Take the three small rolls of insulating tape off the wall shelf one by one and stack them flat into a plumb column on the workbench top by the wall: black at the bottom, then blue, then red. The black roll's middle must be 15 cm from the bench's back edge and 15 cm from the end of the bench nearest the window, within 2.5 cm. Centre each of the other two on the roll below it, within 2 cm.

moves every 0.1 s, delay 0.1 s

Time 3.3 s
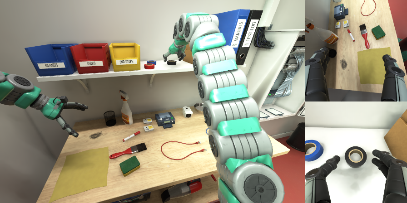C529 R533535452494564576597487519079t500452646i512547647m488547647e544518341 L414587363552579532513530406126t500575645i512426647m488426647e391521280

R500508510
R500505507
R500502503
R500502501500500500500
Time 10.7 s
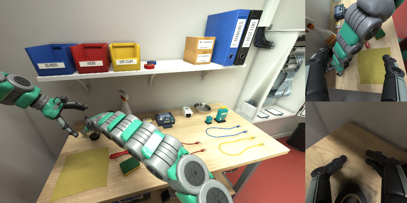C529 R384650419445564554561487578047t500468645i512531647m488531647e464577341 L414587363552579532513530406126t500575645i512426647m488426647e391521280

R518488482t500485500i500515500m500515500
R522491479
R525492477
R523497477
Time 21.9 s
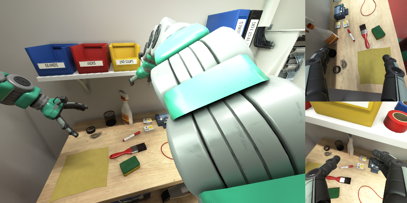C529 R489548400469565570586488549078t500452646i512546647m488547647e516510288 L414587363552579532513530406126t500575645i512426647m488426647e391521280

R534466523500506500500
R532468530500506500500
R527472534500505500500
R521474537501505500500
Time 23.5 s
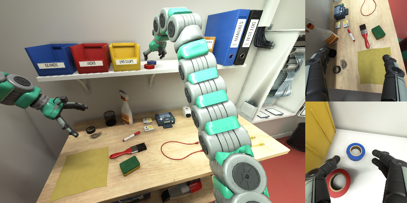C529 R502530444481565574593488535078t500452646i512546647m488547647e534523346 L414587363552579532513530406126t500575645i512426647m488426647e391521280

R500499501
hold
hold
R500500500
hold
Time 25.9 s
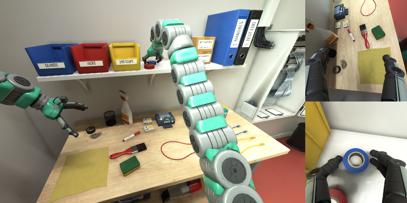C529 R499538454481565574593487535061t500460646i512537647m488538647e530529353 L414587363552579532513530406126t500575645i512426647m488426647e391521280

Rt500501500i500495500m500499500
Rt500507499i500496499m500494499
Rt500515496i500489497m500486497
Rt500523493i500485496m500480495
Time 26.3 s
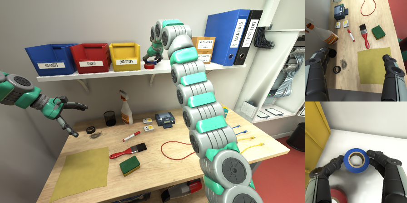C529 R499538454481565574593487535053t500464646i512531646m488537647e530529353 L414587363552579532513530406126t500575645i512426647m488426647e391521280

Rt500519495i500489498m500481496
R501497498i500492499m500479496
R502489493t500512498i500499501m500480497e498491493
R503483487t500509499i500502501m500483498e497487488
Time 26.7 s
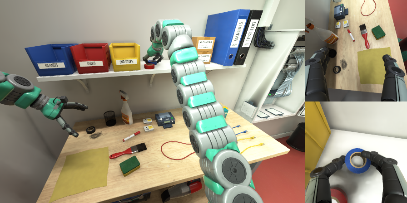C529 R499537453481564574593487535043t500468644i512518644m488539647e530527352 L414587363552579532513530406126t500575645i512426647m488426647e391521280

R504482483t500507499i500505501m500485498
R504488486t500506499i500506501m500486498
R503495492t500505499i500505501m500487498
Ri500504501m500488499
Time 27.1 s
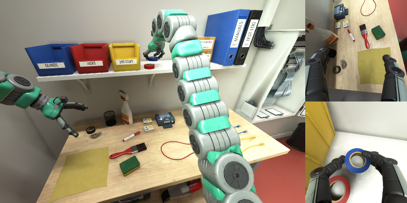C529 R501530447481564574593487535047t500467645i512523645m488538647e530522346 L414587363552579532513530405126t500575645i512426647m488426647e391521280

Rt500506499i500501500m500485498
Rt500508499i500499500m500484498
R501499496t500510499
R504496485t500510498
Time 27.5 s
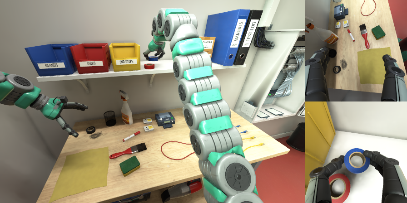C529 R501530447481565574593487535048t500466645i512524645m488537647e530521345 L414587363552579532513530406126t500575645i512426647m488426647e391521280

R508491474m500486498
R511490466500499500500t500509498m500487498
R512488461i500501500m500488498
R510490456499498500500t500508499
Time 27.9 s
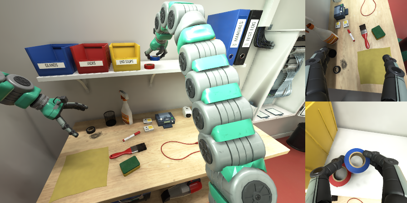C529 R504527435480564574593487536048t500466645i512524645m488537647e533509325 L414587363553579532513530405126t500575645i512426647m488426647e391521280

R506493455499497500500
R496503454499495500500t500507499m500487498
R485514454499493500500
R477523459499493499500
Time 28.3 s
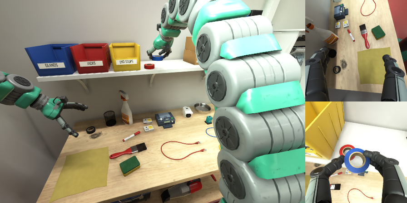C529 R506525417477564573591488540048t500466646i512524645m488537647e535503308 L414587363553579532513530405126t500575645i512426647m488426647e391521280

R471530464499493499500e489501464
R469533470499493500500e488504473
R468534475500493500500
R465537481499492500500
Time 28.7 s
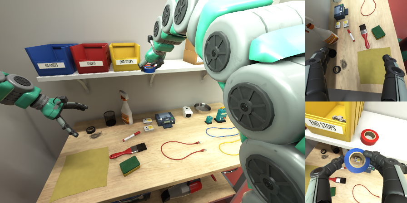C529 R492539400468564570586487550048t500466646i512525645m488537647e530503290 L414587363552579532513530405126t500575645i512426647m488426647e391521280

R464539485499492500500
R463539491499492500500
R463540496500492500500
R463539500500492500500
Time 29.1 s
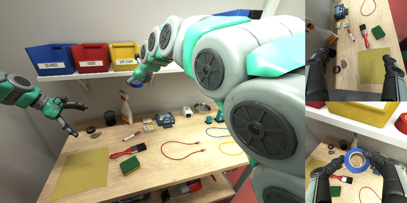C529 R476557395461564566579487560048t500466646i512525645m488537647e525508291 L414587363552579532513530405126t500575645i512426647m488426647e391521280

R463541503499493500500t500508498m500486497
R463541506500493500500
R464542506500492500500
R465540506500492501500
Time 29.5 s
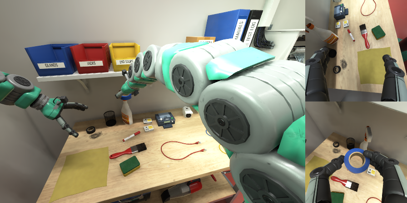C529 R460574396454565561572487568049t500465645i512525645m488536647e519514301 L414587363552579532513530406126t500575645i512426647m488426647e391521280

R465542506500492500500t500510498i500499500m500486498
R465543508500493500500t500511498
R466543508500492500500i500498500
R468544511500492501500i500499500
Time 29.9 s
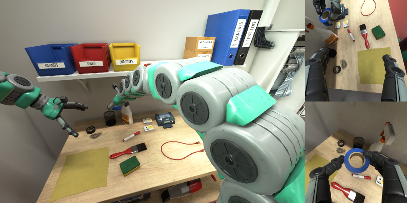C529 R444592399447565555564487576048t500466645i512524645m488537647e512523315 L414587363552579532513530406126t500575645i512426647m488426647e391521280

R471545513501492501500
R471546514501493500500t500510498m500487498
R470545515500493500500
R467542514500494501500t500509499i500501500m500488498
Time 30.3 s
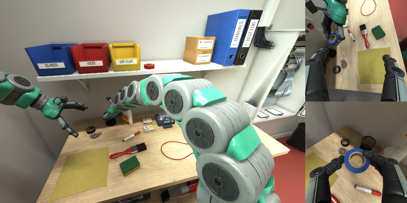C529 R430611405441565549555487583048t500466645i512523645m488537647e507537331 L414587363552579532513530406126t500575645i512426647m488426647e391521280

R463538515500495501500t500508499
R458532515501496500500
R455527514501497500500i500501500m500487498
R452522513501498501500
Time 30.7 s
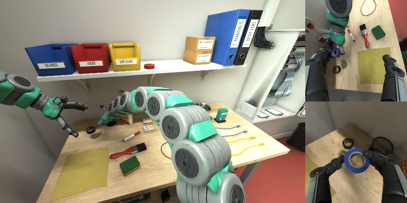C529 R413627411438565544548487587048t500466645i512524645m488537647e492551342 L414587363552579532513530406126t500575645i512426647m488426647e391521280

R450520513
R453520512
R459520510
R470520508
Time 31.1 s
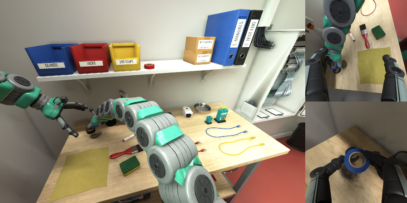C529 R393637415437565543547487587048t500466645i512524645m488537647e474564345 L414587363552579532513530406126t500575645i512426647m488426647e391521280

R480520506
R489515504
R495510502
R499504501500500500500
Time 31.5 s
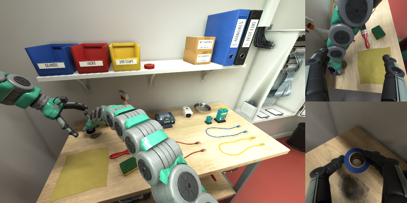C529 R385644418437564543547487587048t500466645i512524645m488537647e469572347 L414587363552579532513530406126t500575645i512426647m488426647e391521280

hold
R501500501
hold
hold
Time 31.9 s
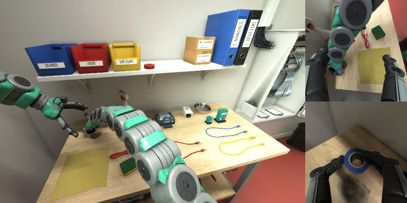C529 R385645418437565543547487587048t500466645i512524645m488537647e469572347 L414587363552579532513530406126t500575645i512426647m488426647e391521280

R500501501
R500503502
R501505502
R501505502t500509499m500486498
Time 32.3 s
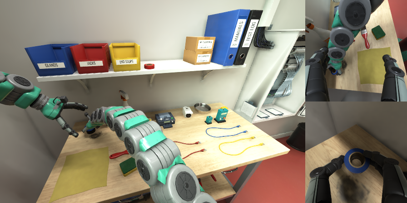C529 R385646418437565543547487587048t500466645i512524645m488537647e469573347 L414587363552579532513530406126t500575645i512426647m488426647e391521280

R500504501
R499503500
R500503500
R500502500
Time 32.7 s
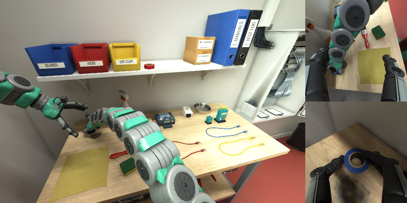C529 R385648419437565543547487587048t500466646i512524645m488537647e468574348 L414587363552579532513530406126t500575645i512426647m488426647e391521280

R500501500t500508498m500487498
hold
hold
Rt500505499m500491499
Rt500502500m500497500
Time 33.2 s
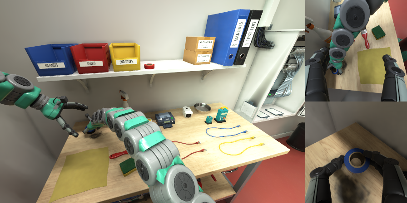C529 R385648419437565543547487587051t500464646i512525645m488539647e468574348 L414587363552579532513530406126t500575645i512426647m488426647e391521280

Rt500499500i500501500m500501500
Rt500499500i500502500m500501500
Rt500498500i500503500m500502500
Rt500497500i500503500m500502500
Rt500494500i500510501m500506500
Rt500492500i500520501m500509500
Rt500493500m500507500
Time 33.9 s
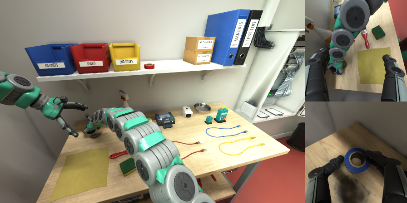C529 R385648419437565543547487587063t500459646i512534646m488544647e468575348 L414587363552579532513530406126t500575645i512426647m488426647e391521280

Ri500510500m500503500
Rm500498500
hold
R501499499
R508494495
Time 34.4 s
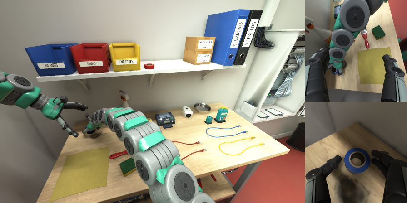C529 R385648419437565543547487587073t500455646i512544646m488545647e469574348 L414587363552579532513530406126t500575645i512426647m488426647e391521280

R516487490
R525479485
R531472483500499500500
R535467482
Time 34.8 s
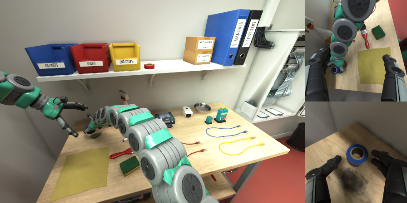C529 R393641414437564544547487587073t500455646i512544646m488545647e479563344 L414587363553579532513530405126t500575645i512426647m488426647e391521280

R536465483499498500500
R537465485499498499500
R537462487499498499500
R538464487499497499500
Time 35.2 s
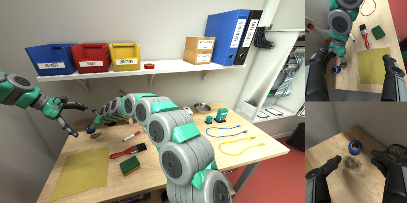C529 R409626406436564542545487588073t500455646i512544646m488545647e495548338 L414587363553579532513530405126t500575645i512426647m488426647e391521280

R538463489499497500500
R538463490499497500500
R539464491499498499500
R540463492
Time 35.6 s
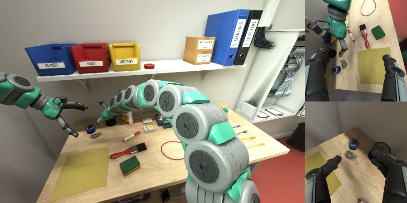C529 R425610401434563540542487590073t500455646i512544646m488545647e513535332 L414587363553579532513530405126t500575645i512426647m488426647e391521280

R539464493499498499500
R540463494
R541463495
R541464495
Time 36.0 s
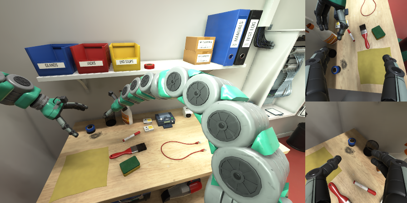C529 R440596398433564539540487591073t500455646i512544646m488545647e524528327 L414587363553579532513530405126t500575645i512426647m488426647e391521280

R541463496
R542465497e535484485
R542465498e534486487
R542464498
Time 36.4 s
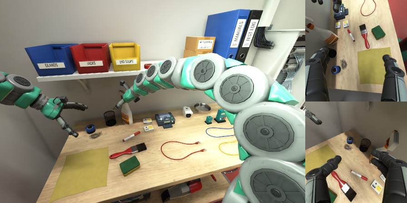C529 R457581396433564539540487591073t500455646i512544646m488545647e539520319 L414587363553579532513530406126t500575645i512426647m488426647e391521280

R542464499
R542466499499501500500
R542466501
R542464503500502500500
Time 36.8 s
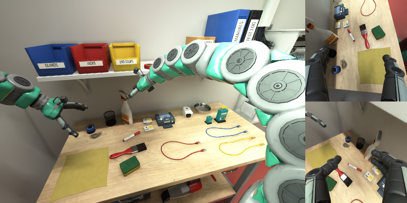C529 R477564394434564539541488590073t500455646i512544646m488545647e555513311 L414587363553579532513530406126t500575645i512426647m488426647e391521280

R541465502500503499500
R540464505500504499500
R540463509499504500500
R536465514499503500500
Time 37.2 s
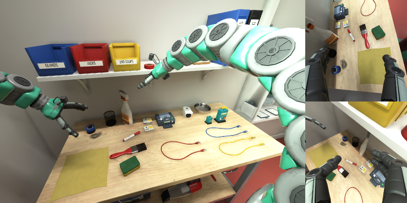C529 R495548396436564542545487588073t500455646i512544646m488545647e562509308 L414587363552579532513530406126t500575645i512426647m488426647e391521280

R533465521500503500500
R524470528
R517474532500502500500
R508479533e485504536
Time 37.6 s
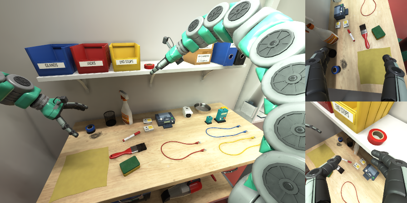C529 R508534405437564544548488587073t500455646i512544646m488545647e562508317 L414587363552579532513530406126t500575645i512426647m488426647e391521280

R500485534e483508540
R494492532e485513541
R488498526e487514533
R486503519e489511523
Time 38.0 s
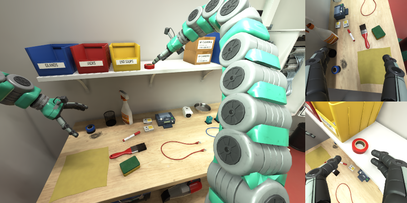C529 R508528418438565544549488586073t500455646i512544646m488545647e557511331 L414587363552579532513530406126t500575645i512426647m488426647e391521280

R490504512
R496501505
hold
hold
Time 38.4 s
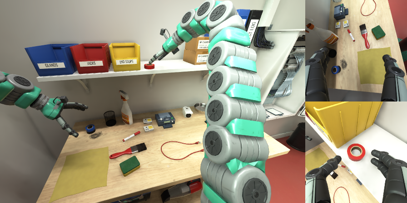C529 R504529423438564544549488586073t500455646i512544646m488545647e554515337 L414587363552579532513530406126t500575645i512426647m488426647e391521280

R495504504
R489509507
R486513509
R487514509
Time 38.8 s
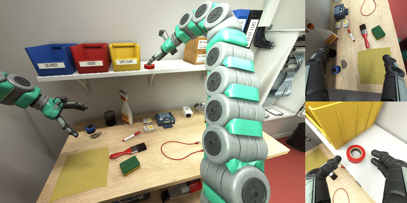C529 R501531425437564545549488586073t500455646i512544646m488545647e552516339 L414587363552579532513530406126t500575645i512426647m488426647e391521280

R488513509
R490511507
R492508505
R494506504
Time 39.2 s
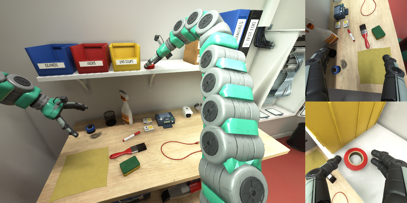C529 R497537429437564544549488586073t500455646i512544646m488545647e549517341 L414587363552579532513530406126t500575645i512426647m488426647e391521280

R497503502
hold
hold
hold
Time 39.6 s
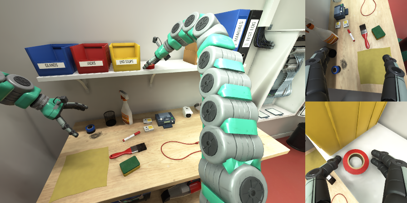C529 R496538429437564545549488586073t500455646i512544646m488545647e548518341 L414587363552579532513530406126t500575645i512426647m488426647e391521280

Rt500506500i500494501m500495500
Rt500511500i500488501m500489500
Rt500512500i500488500m500488500
Rt500502500i500498500m500498500
Rt500509498i500494498m500493498
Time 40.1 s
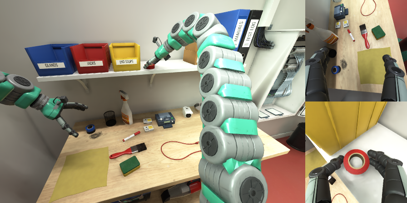C529 R496538429437564545549488586055t500464646i512534647m488537647e548518341 L414587363552579532513530406126t500575645i512426647m488426647e391521280

Rt500518495i500488497m500486497
Rt500524493i500483496m500481496
Rt500521494m500480496
R502495498t500519496i500491499m500476496
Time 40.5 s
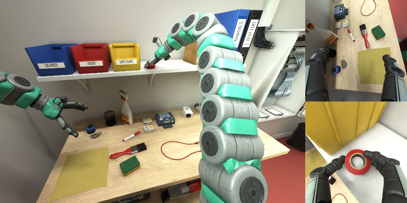C529 R496538429437564545549488586044t500470644i512520643m488540647e548518341 L414587363552579532513530406126t500575645i512426647m488426647e391521280

R507487495t500514498i500498501m500479497
R511483492t500511498i500502501m500481497
R514484491t500507499i500506502m500483498
R511489493t500505499i500507501m500485498
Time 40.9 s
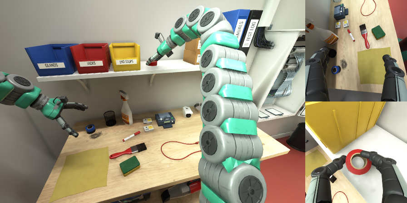C529 R500531426438564545549488586044t500469645i512520644m488540647e551516340 L414587363552579532513530406126t500575645i512426647m488426647e391521280

R506495496t500503500i500507502m500487499
Ri500505501m500488499
hold
Rt500506499m500487498
R504499495
